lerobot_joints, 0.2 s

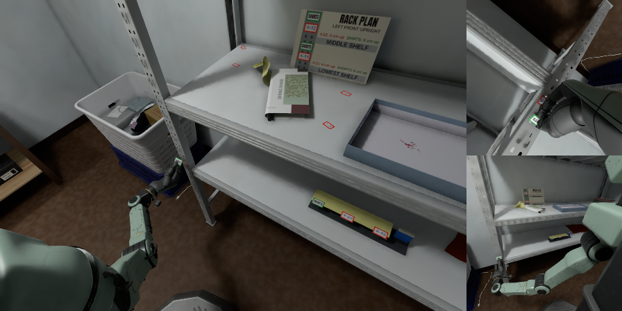R joints -80 28 47 83 62 106, 430 598 77, 77 25 59, 56 19 -81, 0, tips 20 49 149, 30 65 150, 9 65 149, -13 52 68. Torso joints 466. Camera 282 -243 962, 34 58 -74, 80 -60 -11
{"j1.pos": -79.6, "j2.pos": 28.3, "j3.pos": 46.9, "j4.pos": 83.1, "j5.pos": 62.2, "j6.pos": 106.5, "grip.pos": 0, "thumb_x.pos": 19.5, "thumb_y.pos": 49.1, "thumb_z.pos": 148.5, "index_x.pos": 30.1, "index_y.pos": 64.9, "index_z.pos": 149.8, "middle_x.pos": 8.6, "middle_y.pos": 64.5, "middle_z.pos": 149.2, "ring_x.pos": -13.4, "ring_y.pos": 52.1, "ring_z.pos": 67.8, "t1.pos": 465.6}

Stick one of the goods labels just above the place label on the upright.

{"j1.pos": -79.3, "j2.pos": 28.6, "j3.pos": 46.5, "j4.pos": 82.9, "j5.pos": 61.8, "j6.pos": 106.7, "grip.pos": 0, "thumb_x.pos": 19.7, "thumb_y.pos": 55.9, "thumb_z.pos": 146.4, "index_x.pos": 29.5, "index_y.pos": 61.8, "index_z.pos": 148.7, "middle_x.pos": 7.8, "middle_y.pos": 61.9, "middle_z.pos": 147.9, "ring_x.pos": -13.4, "ring_y.pos": 52.2, "ring_z.pos": 67.8, "t1.pos": 465.6}
